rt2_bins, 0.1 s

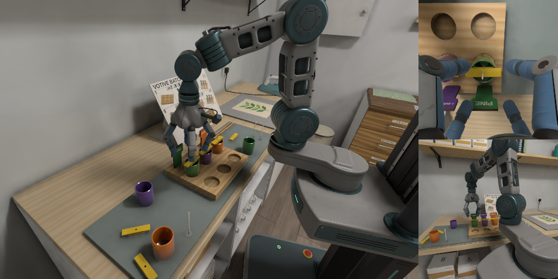R 531 49 148, 0 0 -100, 90 43 0, 79, tips 0 -50 157, 49 0 158, 0 49 157, -49 0 158. Camera 357 580 520, 17 -84 -52, -97 -23 5

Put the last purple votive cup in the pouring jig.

0 138 142 128 128 128 128 128 128 128 128 128 128 128 128 128 128 128 128 128
